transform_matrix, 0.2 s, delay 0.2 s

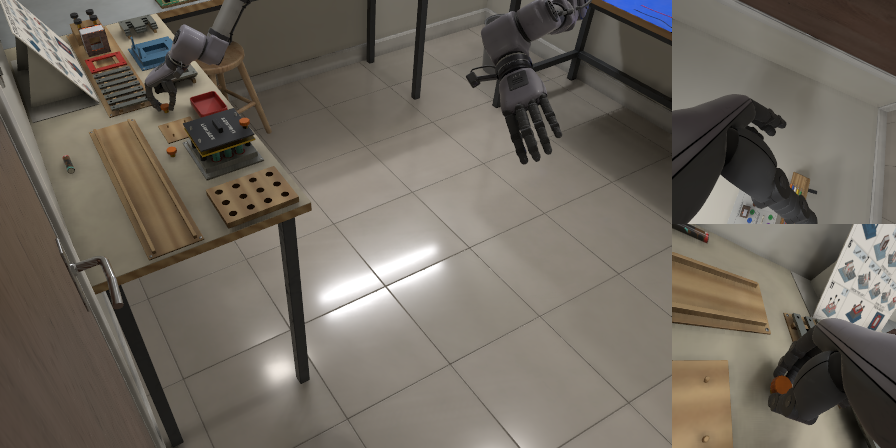R 163 -673 827, 0 0 -100, 19 -98 0, 18, tips 15 29 124, 22 61 126, 5 63 125, -11 40 62, -27 37 56. L 480 333 1119, 34 53 -78, -92 2 -39, 96, tips 15 12 123, 26 -105 124, 5 -106 125, -16 -106 122, -40 -102 103. Base. Camera 1427 305 1778, -68 -25 -69, -32 95 -2
right matrix: 0.982 0.191 0.001 0.163 0.191 -0.982 -0.001 -0.673 0.001 0.001 -1.000 0.827; gripper: 0.018; thumb: 0.015 0.029 0.124; index: 0.022 0.061 0.126; middle: 0.005 0.063 0.125; ring: -0.011 0.040 0.062; little: -0.027 0.037 0.056
left matrix: 0.188 -0.922 0.339 0.480 -0.849 0.021 0.528 0.333 -0.494 -0.386 -0.779 1.119; gripper: 0.096; thumb: 0.015 0.012 0.123; index: 0.026 -0.105 0.124; middle: 0.005 -0.106 0.125; ring: -0.016 -0.106 0.122; little: -0.040 -0.102 0.103
base: 0.000 0.000 0.000

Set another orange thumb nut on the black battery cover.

right matrix: 0.978 0.208 0.000 0.169 0.208 -0.978 -0.002 -0.669 -0.001 0.002 -1.000 0.868; gripper: 0.003; thumb: 0.017 0.048 0.118; index: 0.021 0.050 0.123; middle: 0.005 0.054 0.122; ring: -0.011 0.041 0.058; little: -0.027 0.038 0.054
left matrix: 0.188 -0.922 0.338 0.480 -0.849 0.021 0.528 0.332 -0.494 -0.386 -0.779 1.119
